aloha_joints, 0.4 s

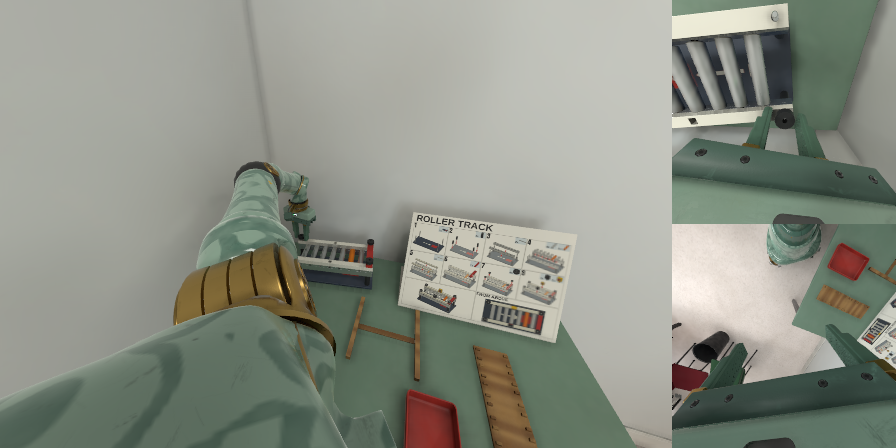R joints 147 35 -99 96 -96 134 -166, 379 -161 1319, 0 0 -100, 0 100 0, 110. L joints 19 95 -60 43 -70 75 142, 188 800 912, 0 1 -100, -69 72 0, 33. Torso joints 344. Base. Head 72 32. Camera 92 85 1403, 27 81 -53, 95 -31 0
[0.324, 1.656, -1.039, 0.743, -1.216, 1.315, 2.486, 0.30, 2.562, 0.607, -1.728, 1.671, -1.677, 2.331, -2.890, 1.00, 0.344, 0.000, 0.000, 0.000, 1.252, 0.553]

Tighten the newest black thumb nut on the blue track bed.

[0.324, 1.654, -1.042, 0.738, -1.209, 1.315, 2.480, 0.30, 2.562, 0.606, -1.728, 1.671, -1.677, 2.331, -2.890, 1.00, 0.344, 0.000, 0.000, 0.000, 1.251, 0.553]
